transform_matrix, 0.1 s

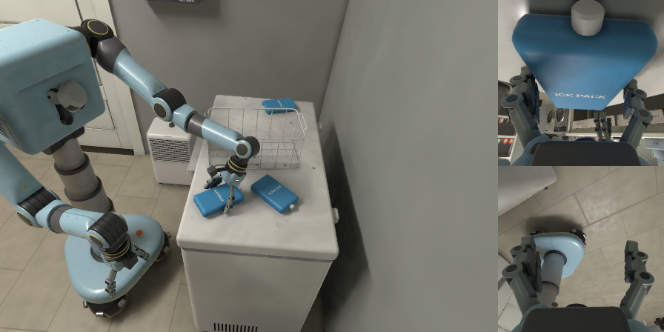R 513 -241 838, -1 0 -100, 0 -100 0, 104. L 593 109 859, -26 -39 -88, 85 -52 -2, 104. Camera 974 -475 1682, -30 66 -68, 89 46 5
right matrix: 1.000 0.000 -0.014 0.513 0.000 -1.000 0.001 -0.241 -0.014 -0.001 -1.000 0.838; gripper: 0.104
left matrix: 0.447 0.855 -0.263 0.593 0.759 -0.518 -0.395 0.109 -0.474 -0.024 -0.880 0.859; gripper: 0.104

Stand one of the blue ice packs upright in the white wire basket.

right matrix: 1.000 0.000 -0.014 0.514 0.000 -1.000 0.001 -0.241 -0.014 -0.001 -1.000 0.838
left matrix: 0.447 0.855 -0.262 0.593 0.758 -0.518 -0.396 0.109 -0.474 -0.022 -0.880 0.857
